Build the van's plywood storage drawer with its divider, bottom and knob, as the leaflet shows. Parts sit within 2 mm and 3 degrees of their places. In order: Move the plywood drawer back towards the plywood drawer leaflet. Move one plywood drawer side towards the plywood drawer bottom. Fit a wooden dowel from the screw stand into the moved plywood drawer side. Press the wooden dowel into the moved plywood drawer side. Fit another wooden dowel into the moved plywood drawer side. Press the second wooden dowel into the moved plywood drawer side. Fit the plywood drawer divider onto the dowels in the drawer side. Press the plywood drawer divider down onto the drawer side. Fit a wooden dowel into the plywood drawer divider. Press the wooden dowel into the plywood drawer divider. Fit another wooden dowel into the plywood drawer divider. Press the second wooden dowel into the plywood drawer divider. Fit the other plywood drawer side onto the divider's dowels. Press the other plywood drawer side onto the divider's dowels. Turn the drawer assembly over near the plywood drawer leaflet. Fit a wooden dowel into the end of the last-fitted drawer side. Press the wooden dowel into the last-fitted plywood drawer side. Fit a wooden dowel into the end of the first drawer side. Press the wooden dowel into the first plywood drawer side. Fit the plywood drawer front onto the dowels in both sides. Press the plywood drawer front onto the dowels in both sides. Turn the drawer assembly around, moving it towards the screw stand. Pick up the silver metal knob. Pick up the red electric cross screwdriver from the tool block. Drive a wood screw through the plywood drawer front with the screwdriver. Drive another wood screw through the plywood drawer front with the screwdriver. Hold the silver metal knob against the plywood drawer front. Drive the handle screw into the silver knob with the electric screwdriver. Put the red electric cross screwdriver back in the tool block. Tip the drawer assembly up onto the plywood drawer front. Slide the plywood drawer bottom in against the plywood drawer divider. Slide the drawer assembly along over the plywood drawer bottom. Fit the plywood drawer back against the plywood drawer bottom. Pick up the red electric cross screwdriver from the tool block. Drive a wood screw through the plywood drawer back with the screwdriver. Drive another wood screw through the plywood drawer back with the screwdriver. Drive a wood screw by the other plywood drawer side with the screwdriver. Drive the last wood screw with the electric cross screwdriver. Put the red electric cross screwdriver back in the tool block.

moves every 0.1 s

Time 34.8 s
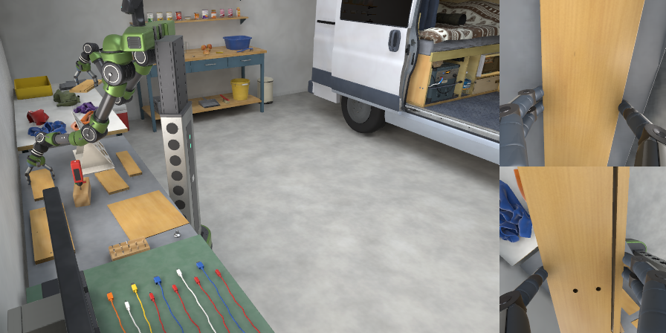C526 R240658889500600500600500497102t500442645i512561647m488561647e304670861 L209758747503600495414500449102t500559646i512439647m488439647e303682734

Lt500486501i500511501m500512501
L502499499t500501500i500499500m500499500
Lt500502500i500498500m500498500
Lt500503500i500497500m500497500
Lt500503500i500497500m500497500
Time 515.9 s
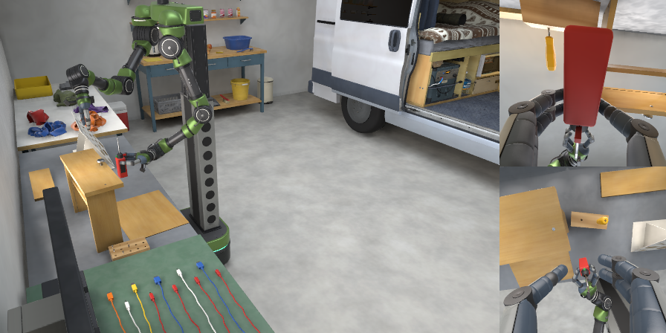C526 R310659698494600506452492587044t500469645i512530647m488531646e329635787 L337716716416490446554500416035t500524644i512473646m488473646e441667765

L501495507506500504500
L502492512512500507500
L502489514518500511500
L500488513521500513500
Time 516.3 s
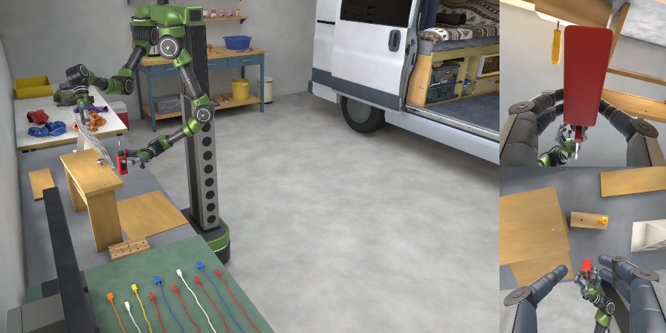C526 R310659698494600506452492587044t500469645i512530647m488531646e329635787 L337714719417491445553517417035t500525644i512473646m488473646e444666761

L497489511523501514500t500459476i500537483m500537483
L494489509524501515500
L493490507524501515500
L492491506524500515500
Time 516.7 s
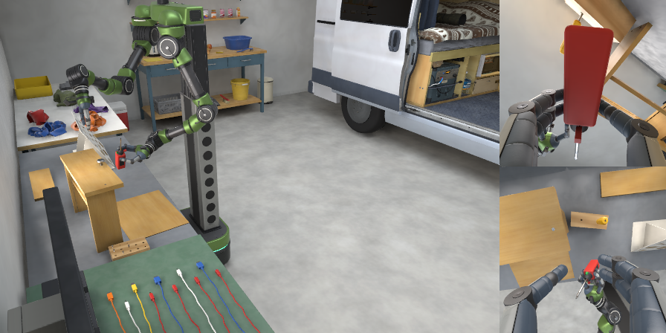C526 R310659698494600506452492587044t500469645i512530647m488531646e329635787 L336711721418492443548546425035t500525644i512473646m488473646e447664758

L492492505524500515500
L491492503524501514500
L491493502524501514500
L490493501524501514500
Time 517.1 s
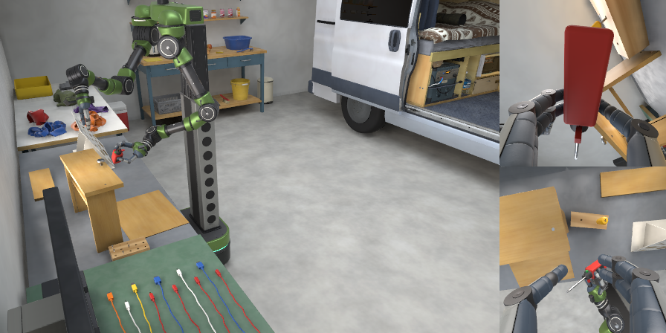C526 R310659698494600506452492587044t500469645i512530647m488531646e329635787 L332709722419495441535576445035t500525644i512473646m488473646e449663760

L489493500523501515500
L488493499523500515500
L488494499524500515500
L487494498524501514500
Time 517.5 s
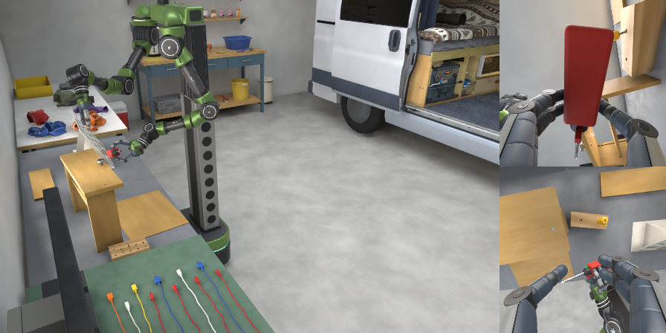C526 R310659698494600506452492587044t500469645i512530647m488531646e329635787 L328707721420498440520593470035t500525644i512473646m488473646e450663765

L487495497524501514500
L486494497524501515500
L486495496524500515500
L486495495524500515500
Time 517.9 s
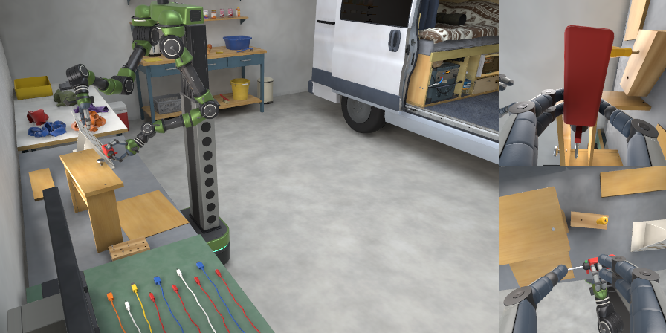C526 R310659698494600506452492587044t500469645i512530647m488531646e329635787 L323706719420501440502600499035t500525644i512473646m488473646e448664772

L485496494523501515500
L485496494524501515500
L484496493524501515500
L483496493524500515500
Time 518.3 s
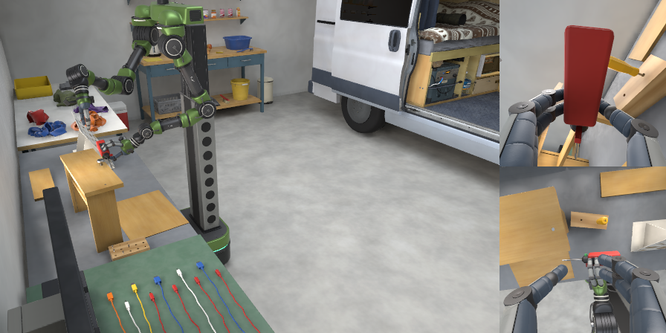C526 R310659698494600506452492587044t500469645i512530647m488531646e329635787 L317705716419504441484595528035t500525644i512473646m488473646e443665778

L483497492524500515500
L482497491524501515500
L482498490524501515500
L481497490524501515500
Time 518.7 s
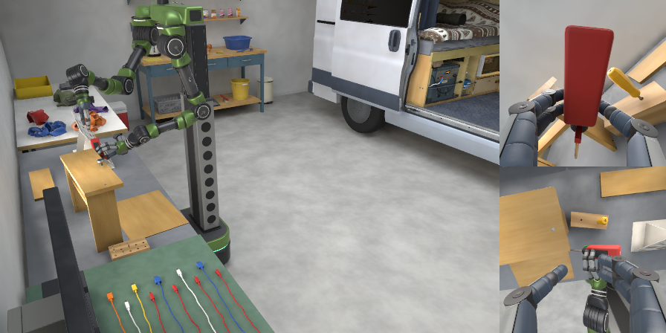C526 R310659698494600506452492587044t500469645i512530647m488531646e329635787 L311705712418506443469579553035t500525644i512473646m488473646e435668780

L480498489524501515500
L480498488524501515500
L479499486524501515500
L479499485524500515500
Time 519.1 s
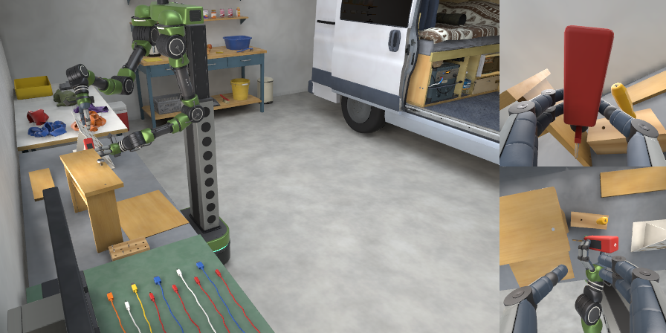C526 R310659698494600506452492587044t500469645i512530647m488531646e329635787 L304705708417507445458557571035t500525644i512473646m488473646e425671777

L478500483524500515500
L477501482524501515500
L474502480524501514500
L474503478523501514500
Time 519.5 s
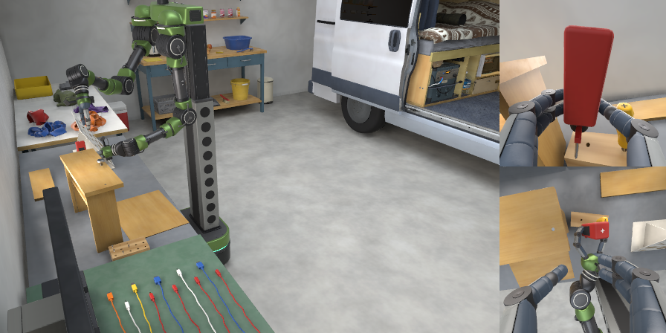C526 R310659698494600505452492587044t500469645i512530647m488531646e329635787 L294706700415508448451521584035t500525644i512473646m488473646e415673770

L476503479519500511500
L481503483514500509500
L489501490509500505500
L495500496
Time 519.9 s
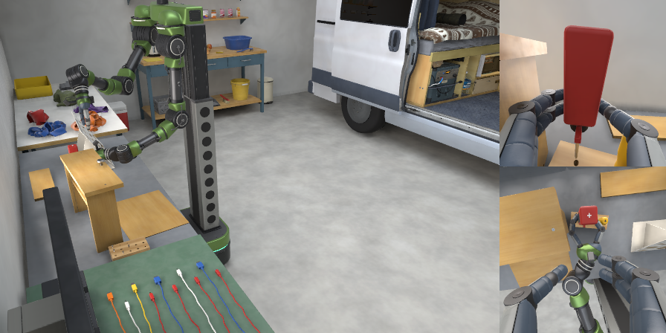C526 R310659698494600506452492587044t500469645i512530647m488531646e329635787 L288707694414508450450503586035t500525644i512473646m488473646e406674762

hold
Lt500460477m500538483
hold
hold
L500505501500498500500
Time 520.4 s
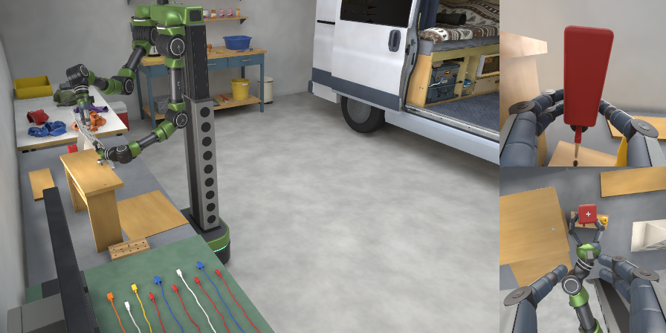C526 R310659698494600506452492587044t500469645i512530647m488531646e329635787 L288708694414508450450501586035t500525644i512473646m488473646e405674762

L500512501500497500500
L500515501
L501516501
L501519501
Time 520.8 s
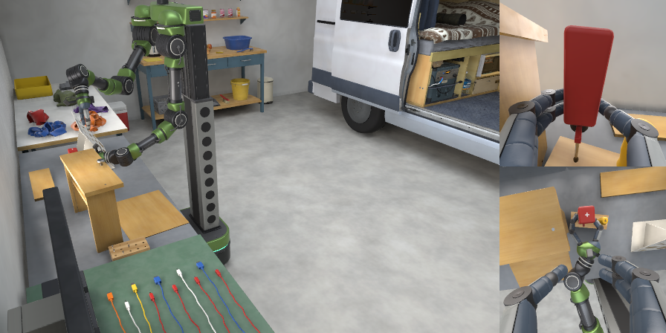C526 R310659698494600506452492587044t500469645i512530647m488531646e329635787 L288713694415508448448501585035t500525644i512473646m488473646e404674761

L501525501
L500531501
L500532501
L500526501
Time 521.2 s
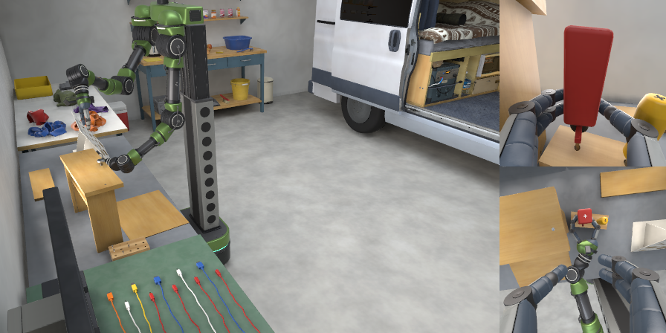C526 R310659698494600506452492587044t500469645i512530647m488531646e329635787 L288723694415508448448501585035t500525644i512473646m488473646e400673757

L501517501
L501508502
hold
hold
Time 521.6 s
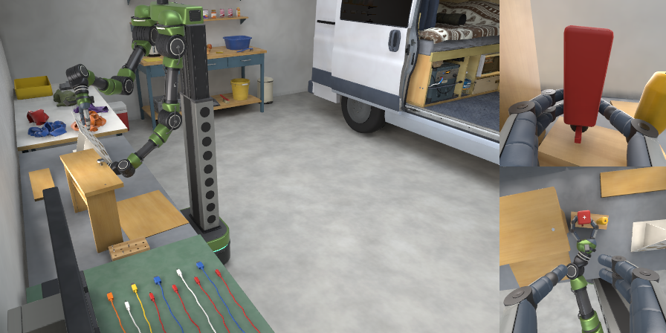C526 R310659698494600506452492587044t500469645i512530647m488531646e329635787 L288728694415508448448501585035t500525644i512473646m488473646e398673755

hold
hold
Rt500491501i500509500m500508501 L500499501t500478492i500520494m500520494
Lt500501500i500501500m500501500
Rt500492500m500507500 Lt500501500i500499500m500499500
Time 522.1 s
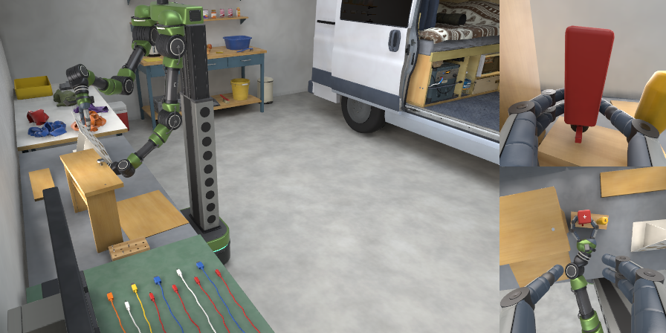C526 R310659698494600506452492587056t500463646i512536647m488536647e329635787 L288728694415508448448501585036t500526644i512473646m488472646e397673755

Lt500502500i500497500m500497500
Lt500502500i500496500m500496500
Lt500508500i500492500m500492500
Lt500511501i500491500m500491500
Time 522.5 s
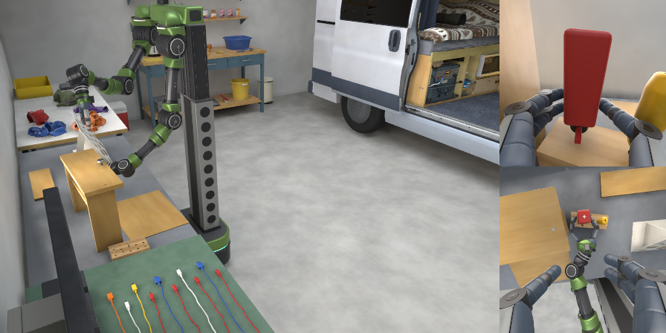C526 R310659698494600505452492587062t500460646i512539647m488539647e329635787 L288728694415508448448501585045t500530644i512468646m488468647e397673755

Li500493500
hold
Lm500499500
L506498504t500501500
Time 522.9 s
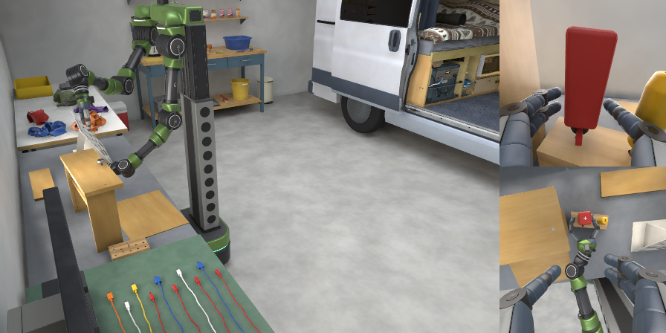C526 R310659698494600506452492587062t500459645i512539647m488539647e329635787 L288728694415508448448501585061t500539645i512461646m488461647e397673755

L515497510
L525497516
L531496519500500499500
L534494518496503496500
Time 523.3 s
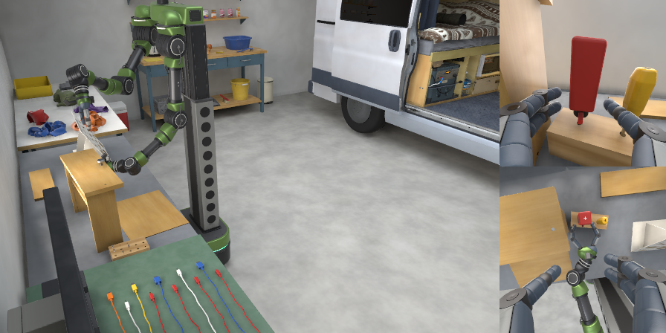C526 R310659698494600506452492587062t500459645i512539647m488539647e329635787 L295727698415509448448501585061t500539645i512461646m488461647e404674761

L536491513491507490500
L536488507486510484500
L535487502482512479500
L534487500480513476500
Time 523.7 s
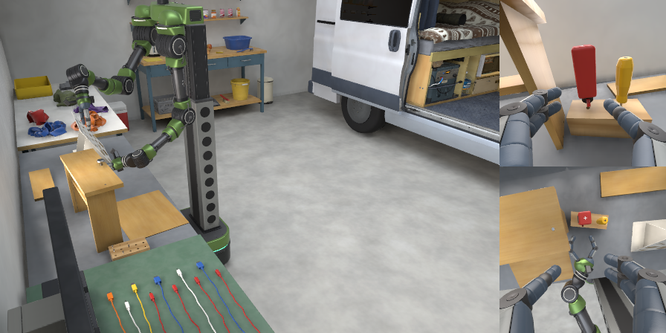C526 R310659698494600506452492587062t500459645i512539647m488539647e329635787 L307724701412516455459522589061t500539645i512461646m488461647e413673771

L534487499479514475500
L534487498479514475500
L534487498479514475500
L533487498479514475500
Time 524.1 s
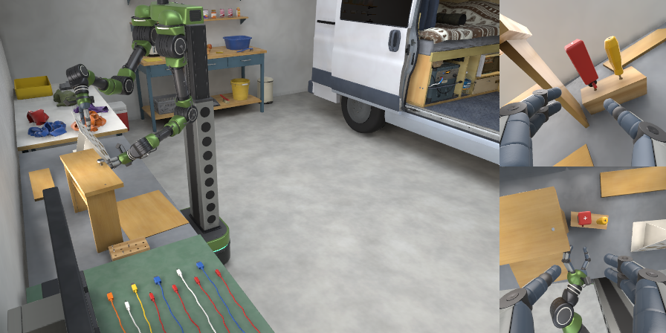C526 R310659698494600506452492587062t500459645i512539647m488539647e329635787 L321719701413535465489555583061t500539645i512461646m488461647e416672777

L533487498479515475500
L532486499479515475500
L532486499479515475500
L531486500479515475500
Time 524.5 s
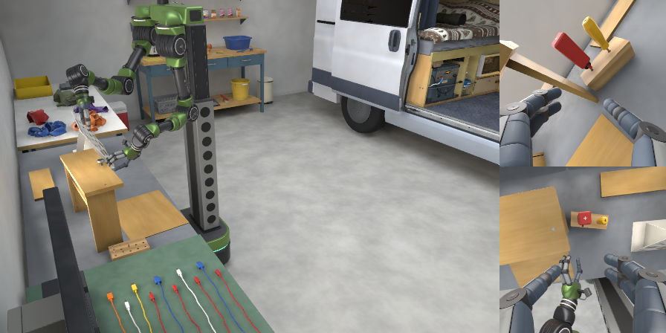C526 R310659698494600506452492587062t500459645i512539647m488539647e329635787 L332715700420552469523573565061t500539645i512461646m488461647e417672780

L531487500480515475500
L530487500480514475500
L529487500481514476500
L524489500483512480500
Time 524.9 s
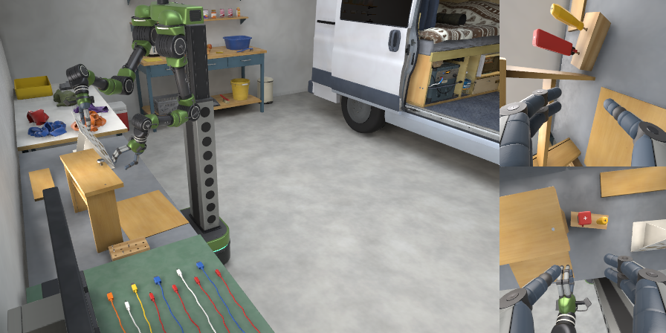C526 R310659698494600506452492587062t500459645i512539647m488539647e329635787 L342712699431565468551574544061t500539645i512461646m488461647e419671782

L518492501487509485500
L512495501492506491500
L506496501496503495500
hold
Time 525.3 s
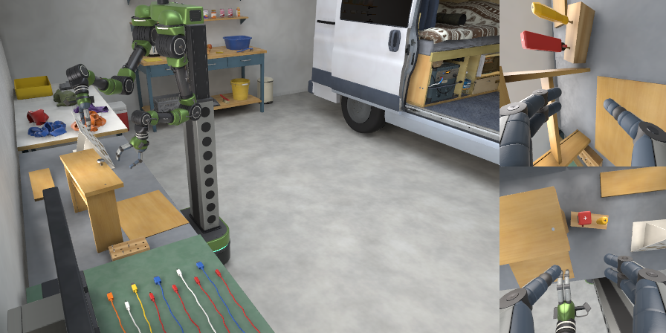C526 R310659698494600506452492587062t500459645i512539647m488539647e329635787 L348710699438571466565570530061t500539645i512461646m488461647e421670782

hold
hold
hold
B501502502
B503508507
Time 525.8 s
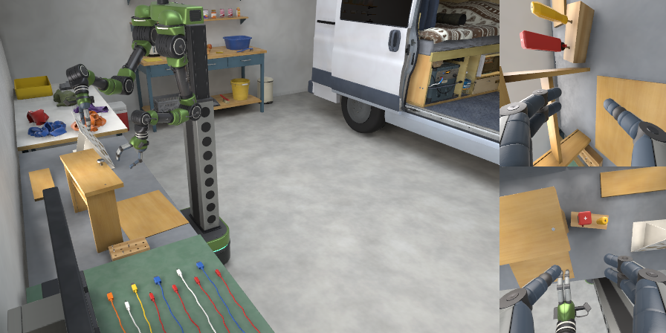C526 R310659698494600505452493587062t500459645i512539647m488539647e329635786 L348710699439571466565570530061t500539645i512461646m488461647e421671782

B507516514
B511524521
B515532528
B517540535
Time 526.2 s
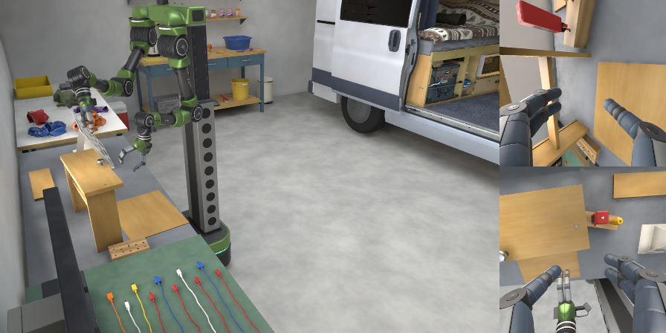C526 R319659683494600505447493584062t500459645i512539647m488539647e333635771 L356709686441571462563570533061t500539645i512461646m488461647e424671773

B520546540
B522551544
B523555548
B523558551
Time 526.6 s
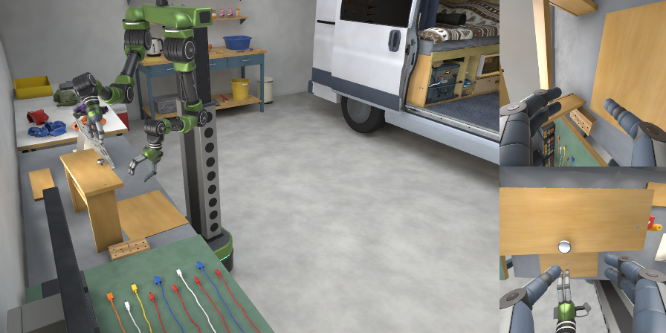C526 R341659649494600504436493576062t500459645i512539647m488539647e343635739 L378710657446571455558570542061t500539645i512461646m488461647e434671753

B524560552
B524561552
B524560552
B524557550
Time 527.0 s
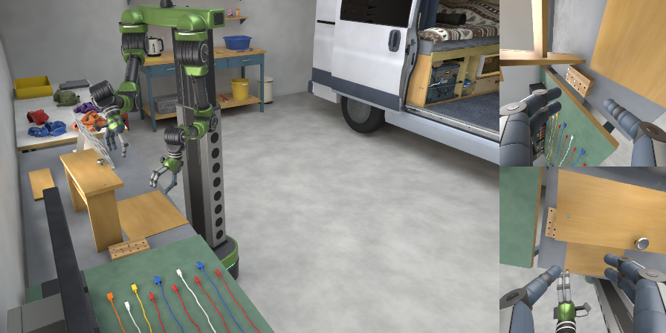C526 R375659614493600503424492565062t500459645i512539647m488539647e362635704 L409710628454571447550570551061t500539645i512461646m488461647e449670732

B523554547
B521549544
B518544539
B516538533
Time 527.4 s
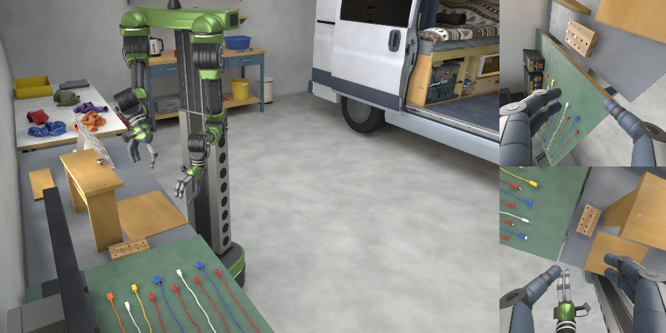C526 R406659588492600502416492554062t500459645i512539647m488539647e381635676 L439710607462571441543570557061t500539645i512461646m488461647e463670716

B513531527
B510522520
B506514513
B503506505
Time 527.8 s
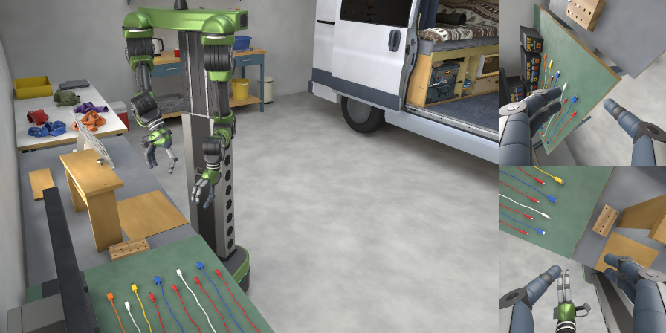C526 R423659578492600502413492549062t500459645i512539647m488539647e391635664 L454710599466571439539570560061t500539645i512461646m488461647e472670709

hold
hold
hold
hold
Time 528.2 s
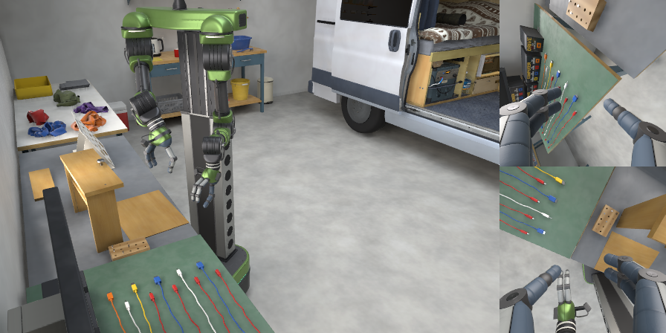C526 R422659579492600501413493549062t500459645i512539647m488539647e392635664 L453709600466571438539570559061t500539645i512461646m488461647e472670709

hold
R494501506498497506500
R484501513495492513500 L499499502
R474504519492487521500
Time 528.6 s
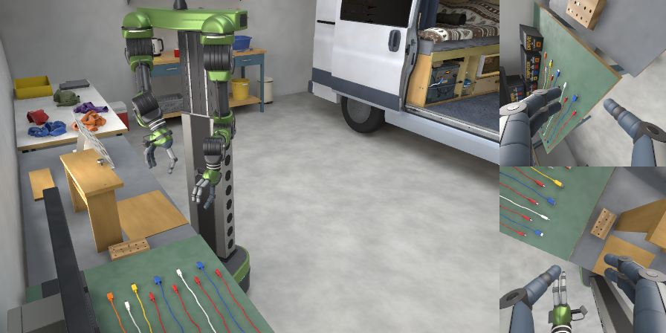C526 R420660579486599499412488546063t500459645i512539647m488539647e392637665 L454710599466571439539570560061t500539645i512461646m488461647e472671709

R467507521491484527500
R464509520492481530500
R464510518494479531500
R464509517496479532500
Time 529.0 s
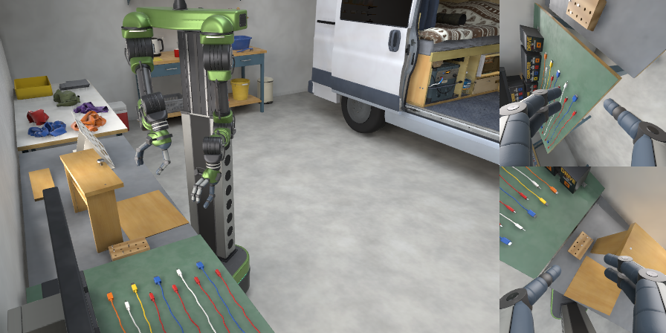C526 R408662586456588483412462529063t500459645i512539647m488539647e393646674 L453710600466571438539570559061t500539645i512461646m488461647e472670709

R466507517497478532500
R468505517499478532500
R470503517501477531500
R473502517503477531500
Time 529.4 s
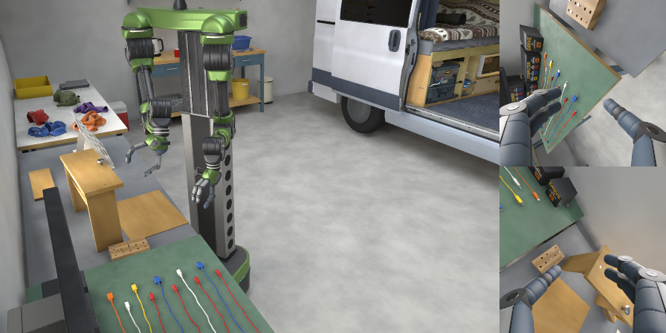C526 R397664590435569467425434510063t500459645i512539647m488539647e393654684 L454710599466571439539570559061t500539645i512461646m488461647e472671709

R475502516505478531500
R478501516507478531500
R481501516508478531500
R483501517510478530500
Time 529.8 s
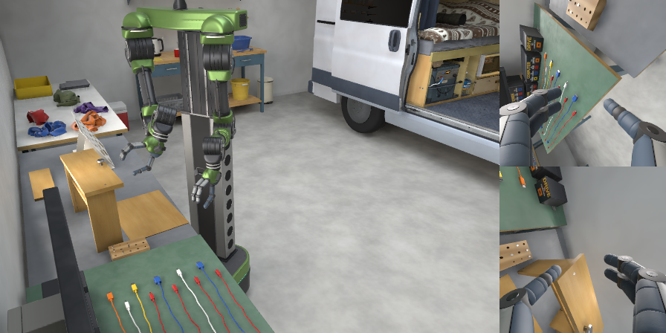C526 R387664595425542449460410486063t500459645i512539647m488539647e391661694 L454710599466571439539570559061t500539645i512461646m488461647e472671709

R485502518511479530500
R488502518513479530500
R489503518514480530500
R491504518516481529500
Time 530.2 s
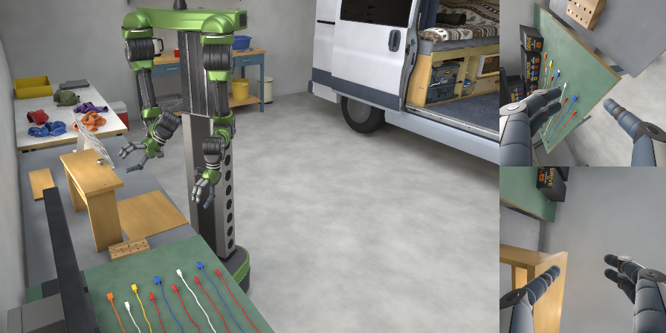C526 R382665601428523434500406466063t500459645i512539647m488539647e388666705 L453710599466571439539570559061t500539645i512461646m488461647e472671708

R492505519517482529500
R493506520518482529500
R493508521518483529500
R494509521519484529500
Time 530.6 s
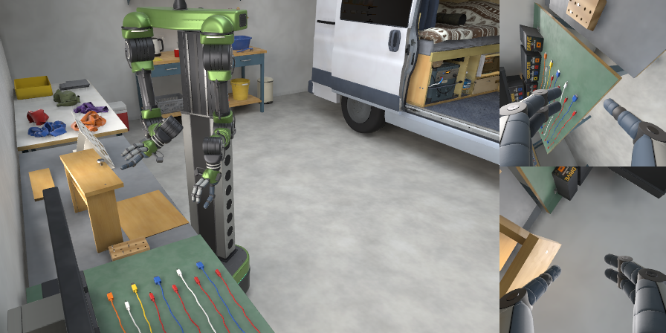C526 R380667607438515423541422452063t500459645i512539647m488539647e385670715 L454710599466571439539570559061t500539645i512461646m488461647e472671708

R494510522520486529500
R494511522521487529500
R493512524522488529500
R492513524523489529500
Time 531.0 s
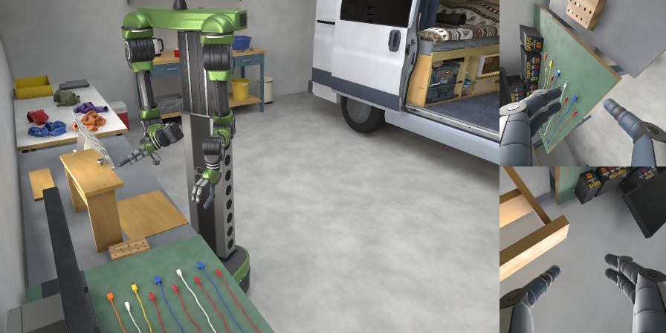C526 R378671614447515417572456446063t500459645i512539647m488539647e380673725 L453710599466571439539570559061t500539645i512461646m488461647e472671708

R491513525523491529500
R490514526523492529500
R489514527523493530500
R488513527523494530500
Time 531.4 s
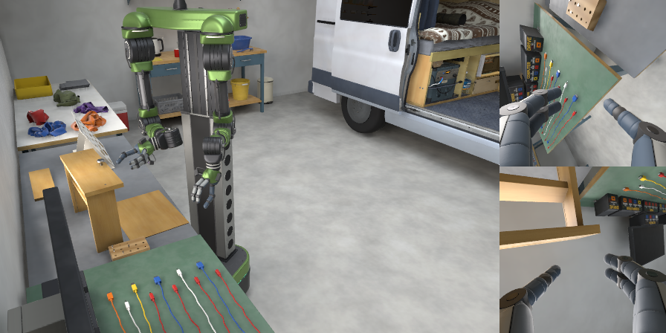C526 R375676623450521416586500449063t500459645i512539647m488539647e375674735 L453710599466571439539570559061t500539645i512461646m488461647e472671708

R487512528523496530500
R487511528523497530500
R485511528523499530500
R484510528523500531500
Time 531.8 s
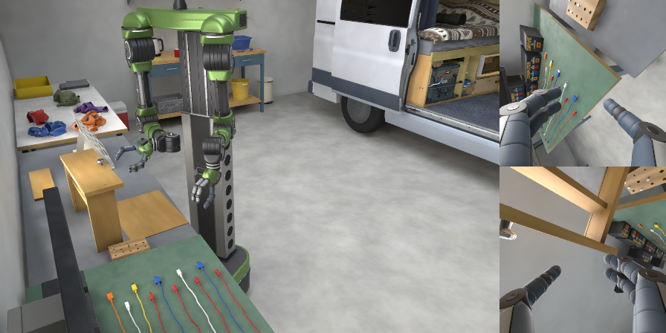C526 R370680632445525420579545459063t500459645i512539647m488539647e370673743 L453710599466571439539570559061t500539645i512461646m488461647e472671708

R483509529523502531500
R483508529522503531500
R483506528521504531500
R483505527520505532500
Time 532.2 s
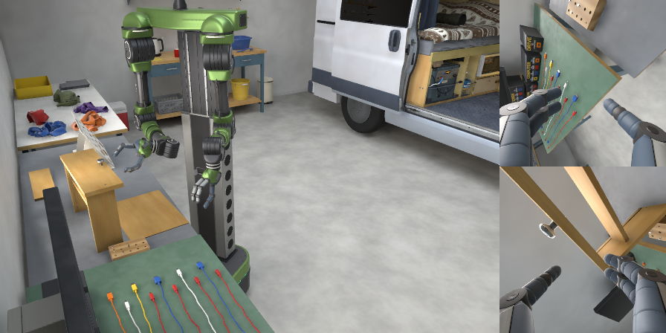C526 R364683642434523429554580475063t500459645i512539647m488539647e365672750 L453710600466571438539570559061t500539645i512461646m488461647e472671708

R483505526519506532500
R484506523518507532500
R485508520516508530500
R487508514512507525500
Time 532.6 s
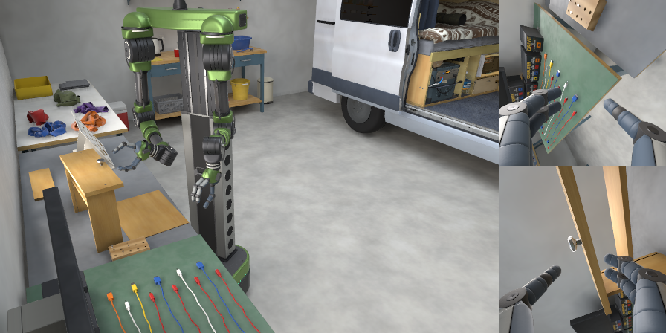C526 R357685651422509439517598493063t500459645i512539647m488539647e363671755 L453709600466571438539570559061t500539645i512461646m488461647e472671708

R491507509509506518500
R494505505505503511500
hold
hold
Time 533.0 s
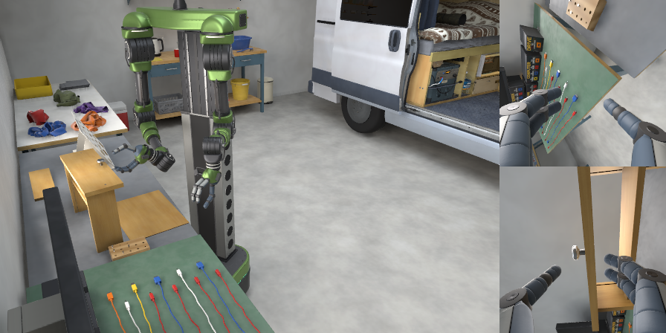C526 R355687653418500443500600500063t500459645i512539647m488539647e364671756 L453710600466571438539570559061t500539645i512461646m488461647e472671708

hold
hold
R492500497500501500500
R483501493
R479501490
